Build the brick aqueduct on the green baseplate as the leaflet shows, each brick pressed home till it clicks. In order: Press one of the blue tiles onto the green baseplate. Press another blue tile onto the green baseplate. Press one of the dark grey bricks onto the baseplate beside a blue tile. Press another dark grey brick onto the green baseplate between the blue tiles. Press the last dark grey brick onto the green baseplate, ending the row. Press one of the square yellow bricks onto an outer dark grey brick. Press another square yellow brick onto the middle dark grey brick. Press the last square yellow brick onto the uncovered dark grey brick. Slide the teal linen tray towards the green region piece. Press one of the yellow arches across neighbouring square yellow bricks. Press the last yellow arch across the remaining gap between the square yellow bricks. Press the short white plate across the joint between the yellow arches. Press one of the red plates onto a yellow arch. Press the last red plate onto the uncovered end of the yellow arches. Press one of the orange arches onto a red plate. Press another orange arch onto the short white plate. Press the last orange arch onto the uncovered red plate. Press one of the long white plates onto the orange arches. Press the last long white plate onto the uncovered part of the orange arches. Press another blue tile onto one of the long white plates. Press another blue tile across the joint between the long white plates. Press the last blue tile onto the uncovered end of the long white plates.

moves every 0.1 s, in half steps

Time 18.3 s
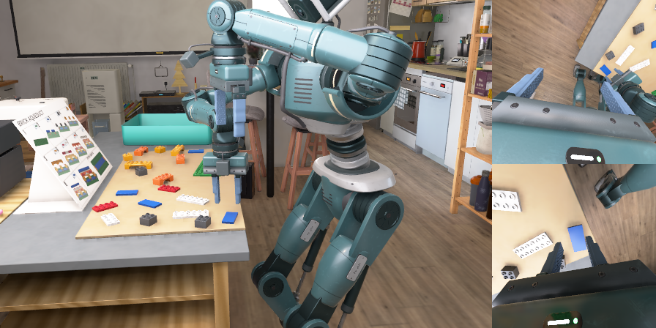C517 R483612525500600500599500485044e459558597 L489551473500600500466500594110e553516439

R519510478e506494475
R508504491e503496488
R503502498
hold
hold
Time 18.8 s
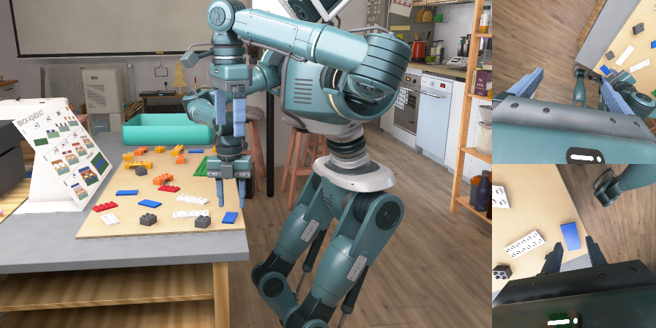C517 R485613523500600500599500485044e460557594 L489551473500600500466499594110e553516439

hold
hold
R498500501
hold
R497500500
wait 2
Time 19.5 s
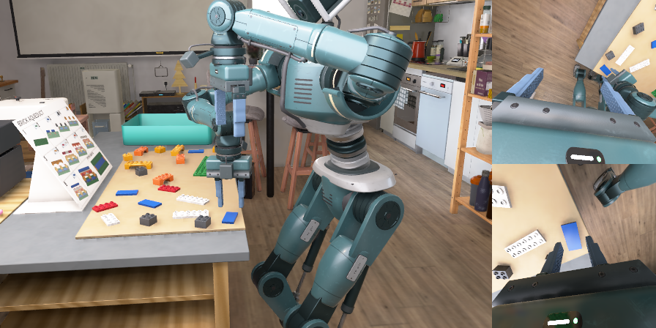C517 R484613523500600500599500485044e459557594 L489551473500600501466499594110e553516439

R496508498
R492516496500502500500
R495526496
R499530498
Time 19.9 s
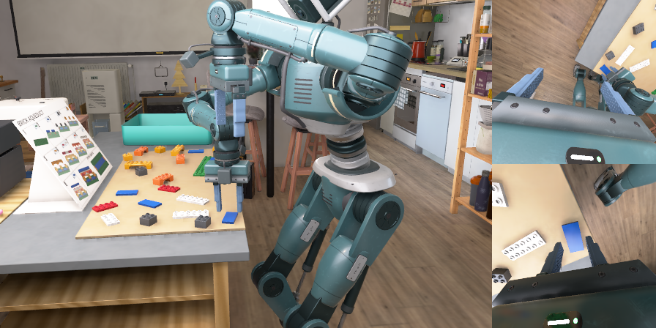C517 R483617523500600500599500484044e460559594 L489551473500600501466499594110e553516439

R500530500
R500524500
R500514500
hold
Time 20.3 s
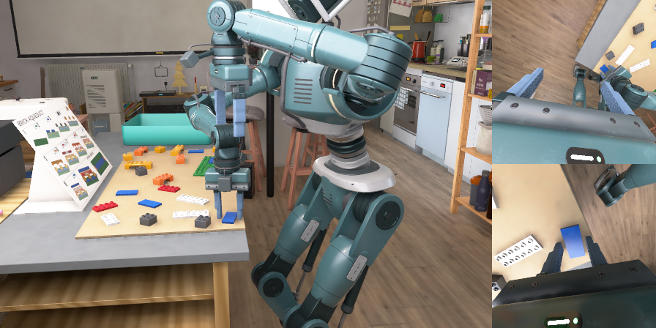C517 R483621523500600500599500485044e461561594 L489551473500600501466499594110e553516439

hold
R500500500500500500460
R500500500500500500460
R500500500500500500460
hold
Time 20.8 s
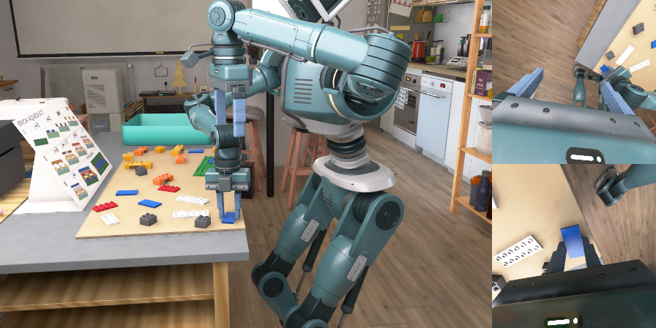C517 R483621523500600500599500485031e461561594 L489551473500600501466499594110e553516439

R500498503
R496488508
R489478518
R478474544
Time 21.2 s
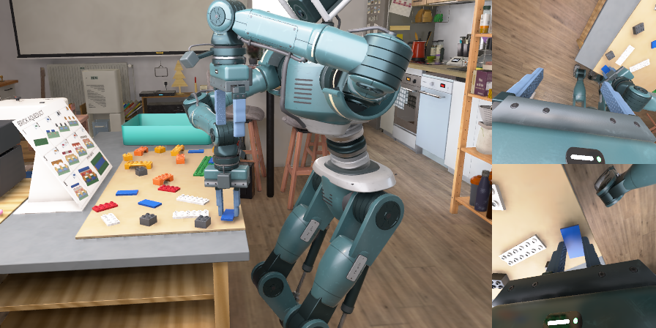C517 R482619524500600500599500485031e460560596 L489551473500600501466499594110e553516439

R470476570500498500500
R464480589
R465482596501498502500
R467484600503498500500
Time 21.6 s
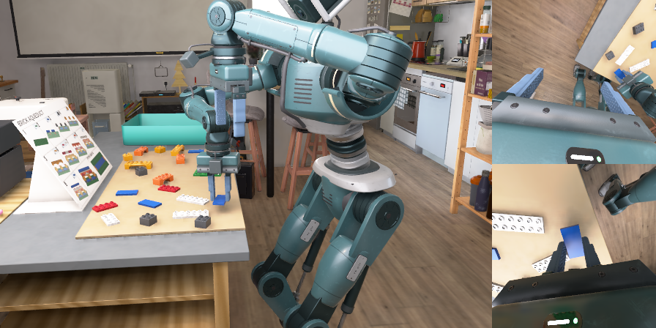C517 R476614542500600499599500486031e454557613 L489551473500600501466499594110e553516439

R470486600
R471490602500498500500
R473492600
R474494602501498502500
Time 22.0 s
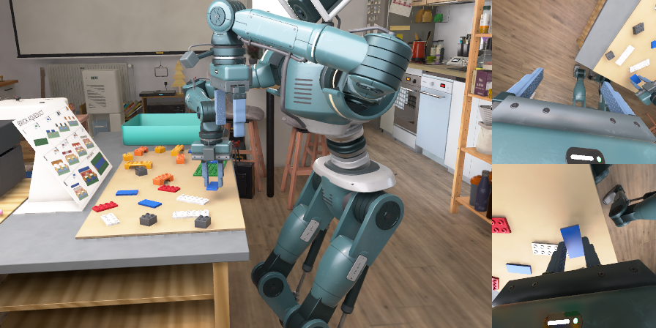C517 R470611565500600499599500487031e456552642 L489551473500600501466499594110e553516439

R477496602503498500500
R478496604
R478498604500498500500
R481500604500496500500
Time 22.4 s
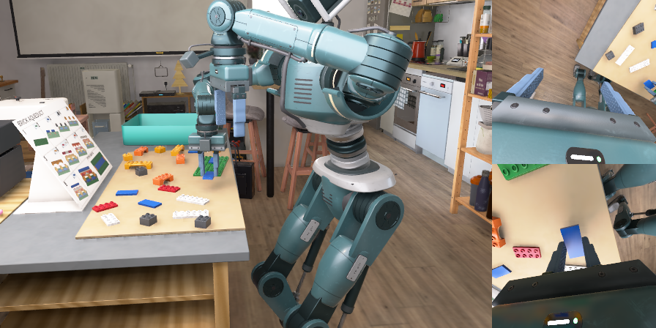C517 R466611585500600500599500488031e463549659 L489551473500600501466499594110e553516439

R482502603
R483504605503498500500
R485506604
R488510604501498502500
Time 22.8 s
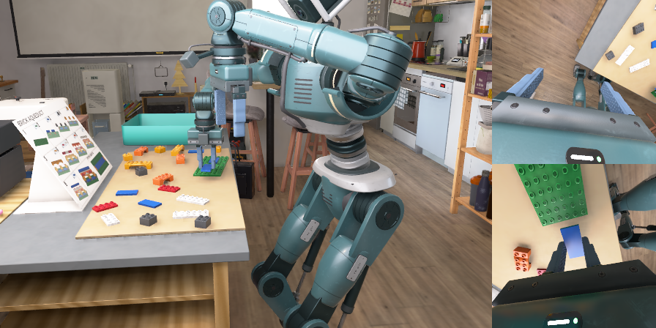C517 R463611606500600500599500490031e478543679 L489551473500600501466499594110e553516439

R491512602
R496514588
R500516570502498499500
R503516550
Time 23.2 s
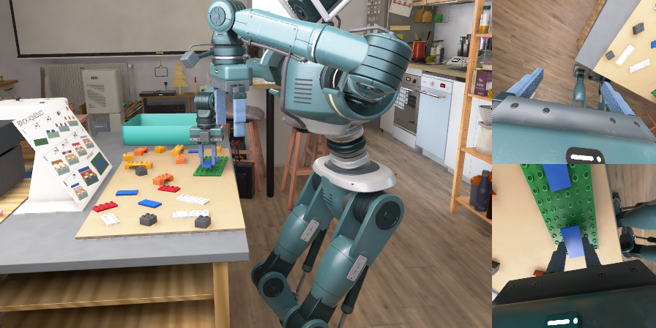C517 R462614625500600500600500491031e493537690 L489551473500600501466499594110e553516439

R504516535
R502510516
R501504504
hold
hold
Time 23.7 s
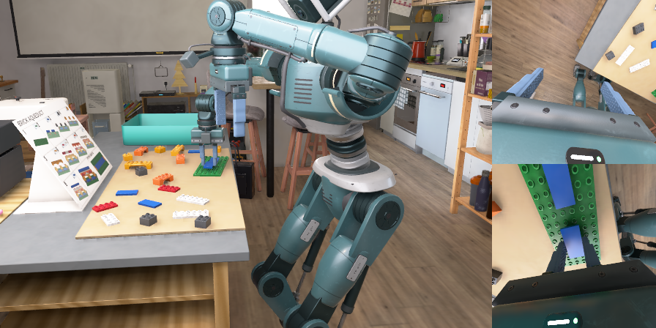C517 R463617629500600500600500491031e496536691 L489551473500600501466499594110e553516439

hold
hold
R502500499
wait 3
R500506497
R502512496
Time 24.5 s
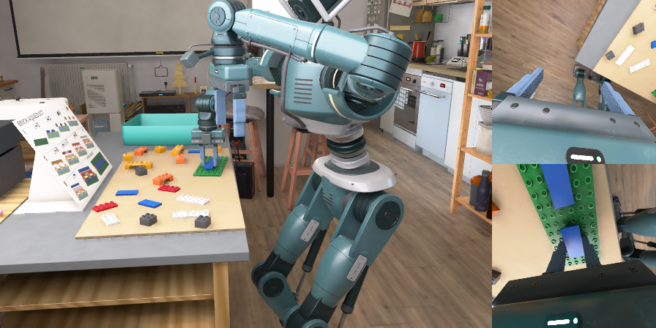C517 R463617629500600500600500492031e496536691 L489551473500600501466499594110e553516439

R503512498
R502508499
R499506498
R498506497500498500500
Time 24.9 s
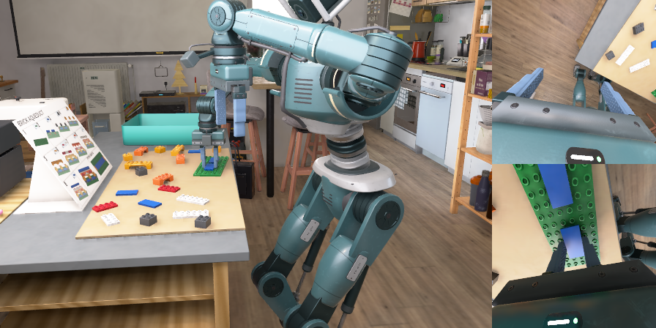C517 R463618629500600500600500492031e495537691 L489551473500600501466499594110e553516439

hold
R502506499
R503506500
R503510500500500500500
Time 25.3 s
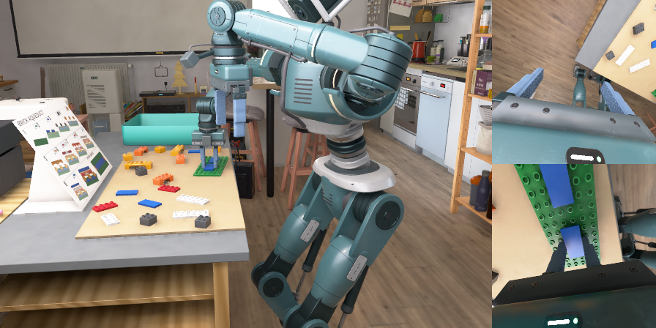C517 R463619629500600500600500492031e495537691 L489551473500600501466499594110e553516439

hold
R501510502
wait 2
R501506502
R501500502499500498510
R501500502499500498509
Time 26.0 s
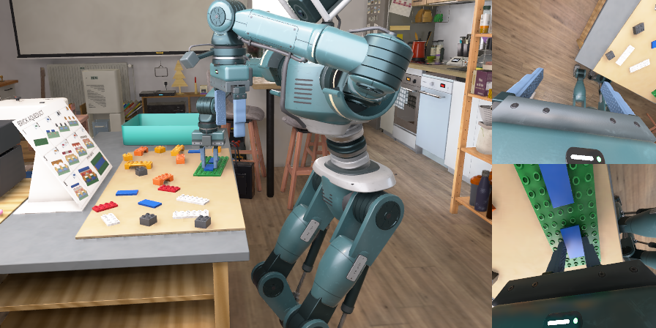C517 R463619629500600500600500492034e495537691 L489551473500600501466499594110e553516439

R500500500500500500500
hold
R500498500
R500492500
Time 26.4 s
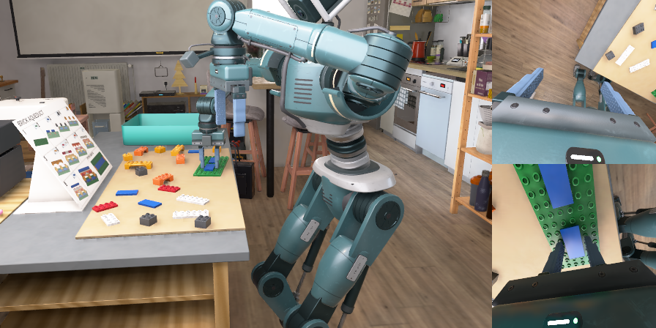C517 R463619629500600500600500492040e495537691 L489551473500600501466499594110e553516439

R500486500
hold
R500496500
hold
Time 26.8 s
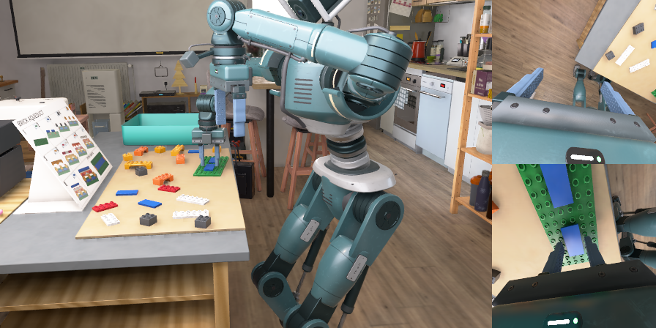C517 R463617629500600500600500492040e496536691 L489551473500600501466499594110e553516439

R500498500500500500472
hold
R500500500
hold
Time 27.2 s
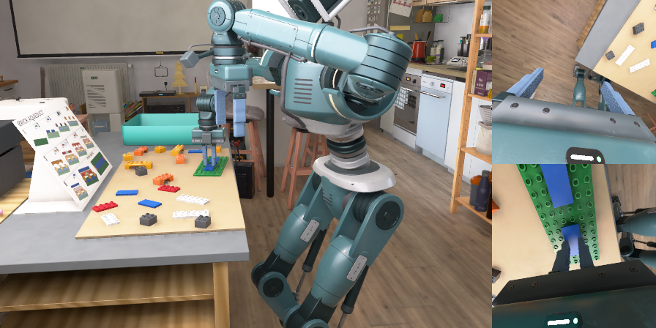C517 R463616629500600500600500492013e496536691 L489551473500600501466499594110e553516439

hold
hold
R500506500
R500514500
R500520500
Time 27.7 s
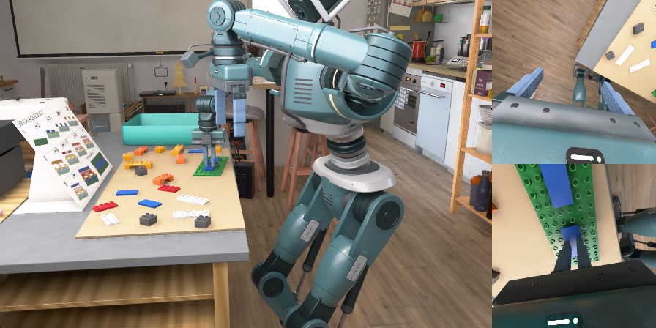C517 R463618629500600500600500492012e496536691 L489551473500600501466499594110e553516439

R500526500
R500534500
R502534499
R502536499
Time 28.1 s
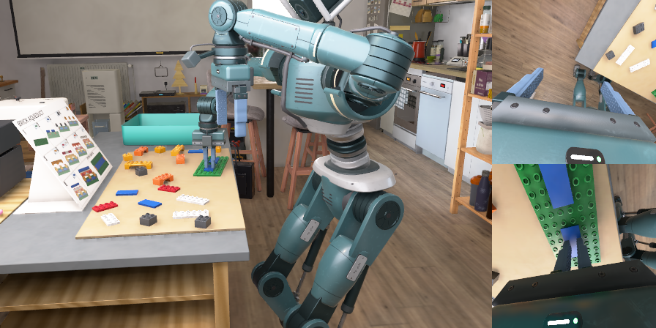C517 R463619629499600501600501492012e495537691 L489551473500600501466499594110e553516439

hold
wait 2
R502518499
R500500493
R500484460499502498500
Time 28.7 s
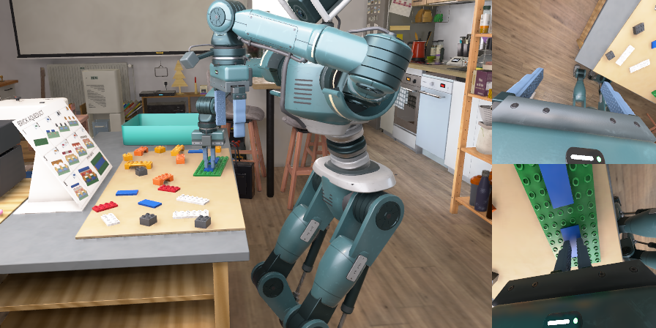C517 R463618628500600501600500491012e495537691 L489551473500600500466500594110e553516439

R499472421497504500532e440516467
R499470398498506501500
R497474392500506500500
R502482389500508500500
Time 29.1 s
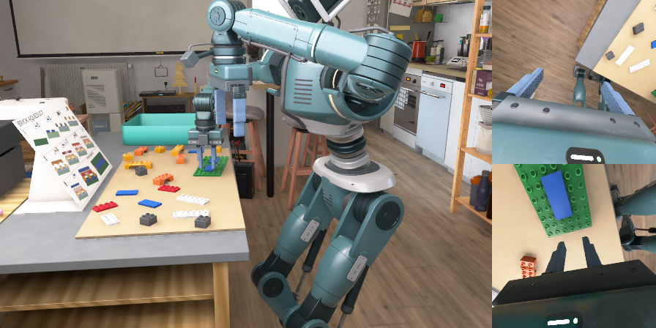C517 R463612607500600500599500488037e480542681 L489551473500600500466500594110e553516439

R502484386500508500500
R504486385499508498500
R502488386499506498500
R503492388500506500500
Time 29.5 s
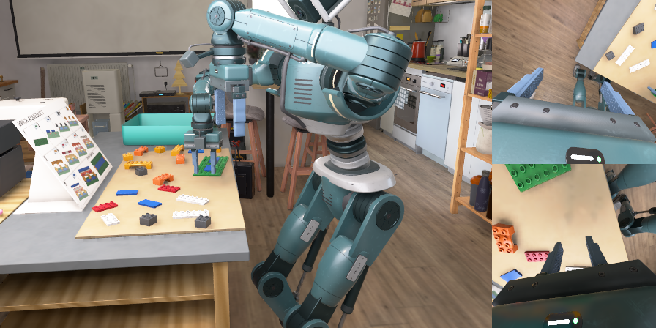C517 R463609580500600501598500482044e460549654 L489551473500600500466500594110e553516439

R505492386498506501500
R505494386497508500500e462510389
R507496385499508498500
R508498387500506500500
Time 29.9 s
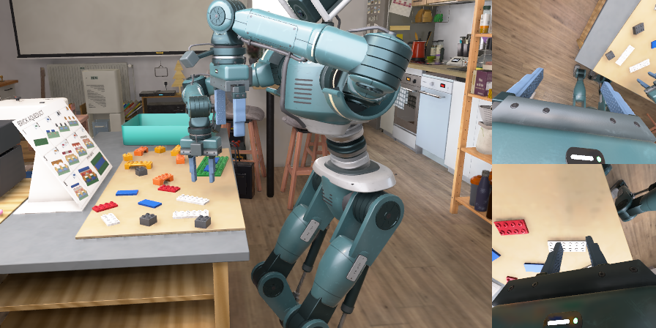C517 R463609559500600501597500477044e454550636 L489551473500600500466500594110e553516439

R508500387500506500500
R508502387499506498500
R508504387497508500500
R508508387498508501500
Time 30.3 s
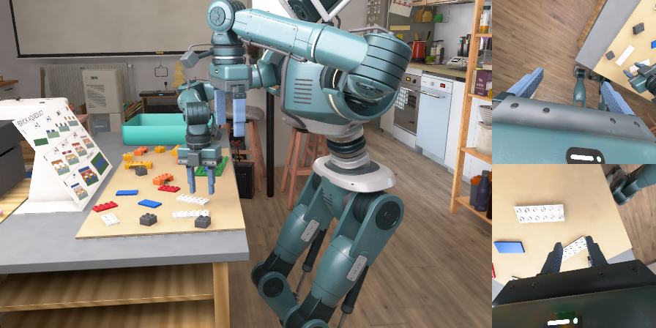C517 R465609535500600500596500472044e453552612 L489551473500600500466500594110e553516439

R509512391498506501500
R510514403500504500500
R509518418500504500500
R505518444498504501500
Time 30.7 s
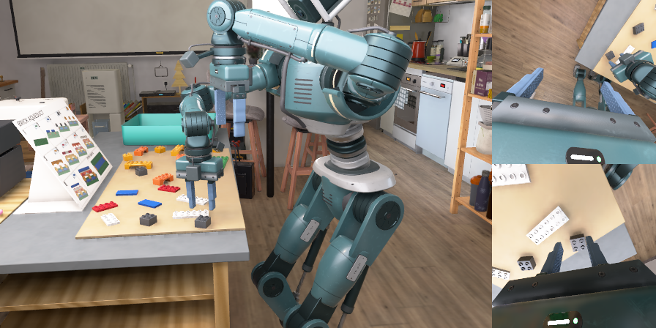C517 R466612516500600501595500468044e459553591 L489551473500600500466500594110e553516439

R502518463
R502512483
hold
hold
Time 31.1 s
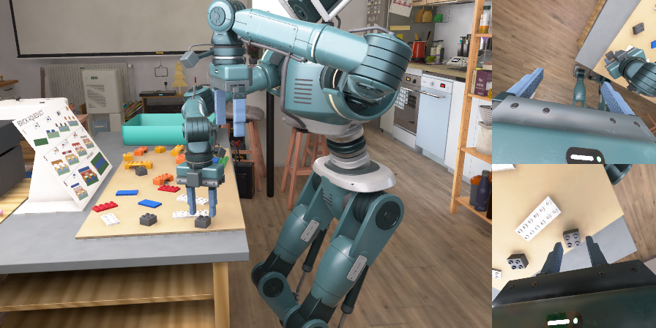C517 R467614512499600500595501468044e461554587 L489551473500600500466500594110e553516439

R498500501
hold
hold
R498500501
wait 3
R497512500500502500500
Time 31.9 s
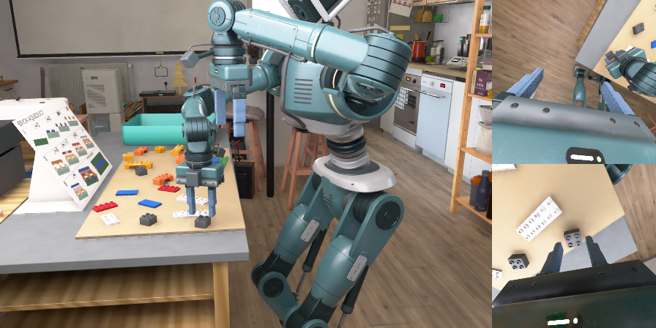C517 R466615513499600500595501467044e461555587 L489551473500600501466499594110e553516439

R497526500
R500528500
R500522500
R500512500
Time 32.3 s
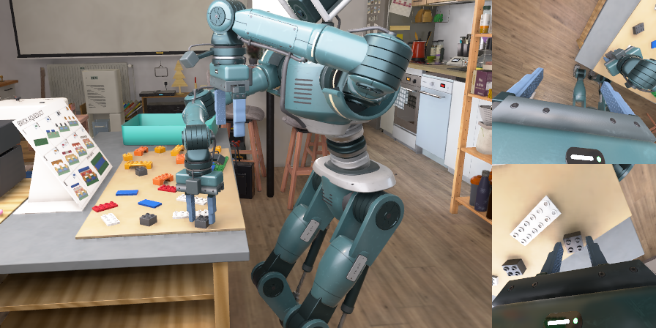C517 R466619513499600500594501467044e462556587 L489551473500600501466499594110e553516439

hold
hold
R500500500500500500460
R500500500500500500460
R500500500500500500460
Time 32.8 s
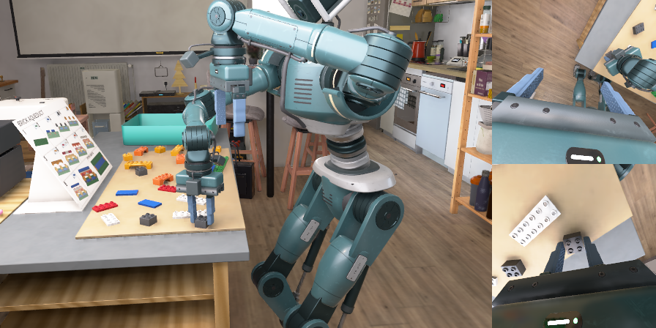C517 R466619513499600500594501467032e462557587 L489551473500600501466499594110e553516439

hold
R500496503
R500484507
R499470518500498500500
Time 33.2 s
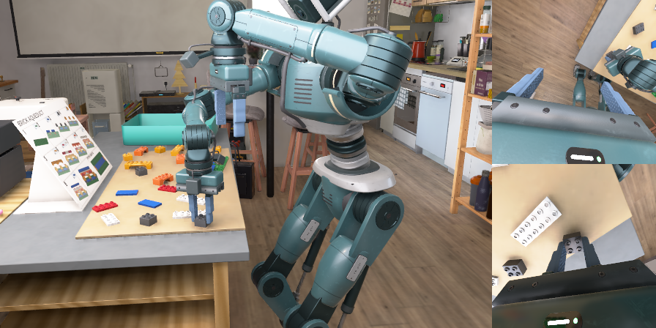C517 R466618513499600500594501467031e462556588 L489551473500600501466499594110e553516439

R496466548500496500500
R494470579500494500500
R493476600500494500500
R493482608502492499500
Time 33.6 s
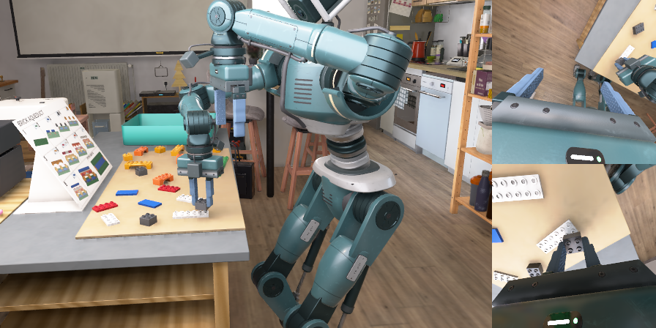C517 R465612528499600500596501471031e456554602 L489551473500600501466499594110e553516439

R493486610502492499500
R493490610502492499500
R494492612500492500500
R494496612500492500500
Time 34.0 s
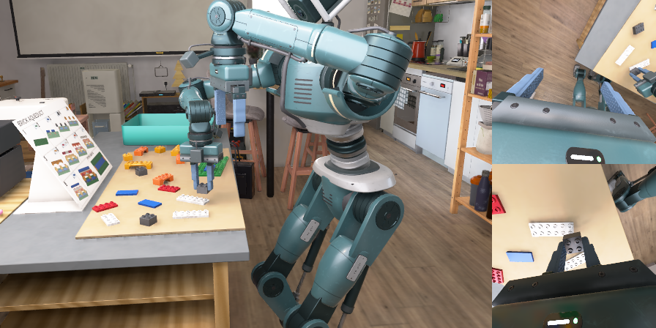C517 R465609551500600499597500476031e453552625 L489551473500600501466499594110e553516439

R494498612501492502500
R493500610503492500500
R493500610502492499500
R493502610502492499500
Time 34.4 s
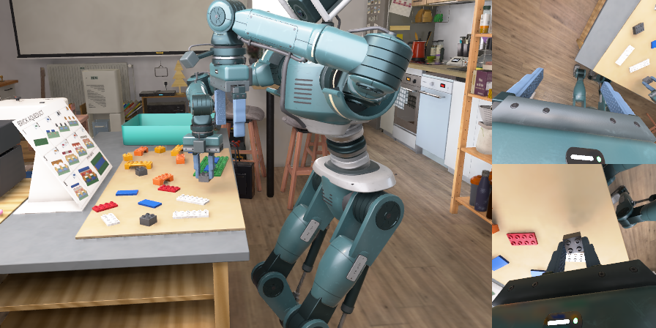C517 R464609574500600500598500482031e458549649 L489551473500600501466499594110e553516439

R493504610501492502500
R494506612501492502500
R493510610500494500500
R493512608502494499500
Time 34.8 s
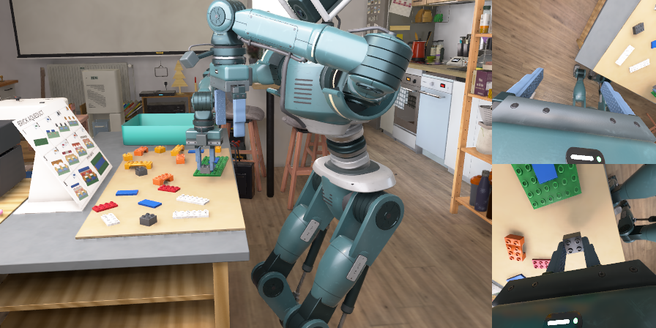C517 R463610598500600499599500487031e471545672 L489551473500600501466499594110e553516439

R493514595503494500500
R496516578501494502500
R496518555500496500500
R498516537
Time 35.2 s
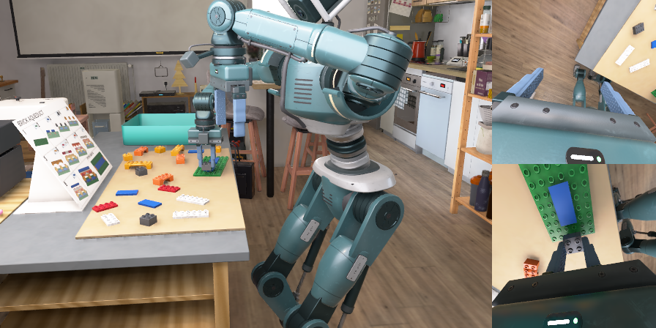C517 R462613614500600500600500491031e484541684 L489551473500600501466499594110e553516439

R499510518502498499500
R499504506
hold
hold
